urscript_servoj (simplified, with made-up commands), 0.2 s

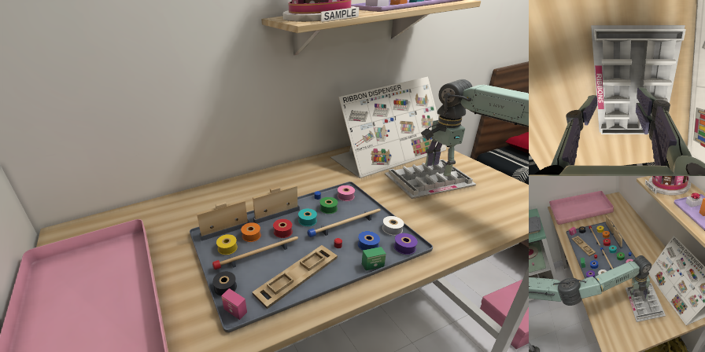R joints 39 101 -98 54 -77 90 -71, 880 -148 78, 0 0 -100, 100 -9 0, 63. Torso joints 619. Base. Camera 103 673 668, 83 -23 -51, -31 -95 -7
servoj([0.6892, 1.7554, -1.7170, 0.9396, -1.3358, 1.5638, -1.2456])
rq_move(121)
set_torso([0.619])
set_base([0.000, 0.000, 0.0000])

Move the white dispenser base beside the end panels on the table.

servoj([0.6885, 1.7500, -1.7192, 0.9420, -1.3389, 1.5578, -1.2435])
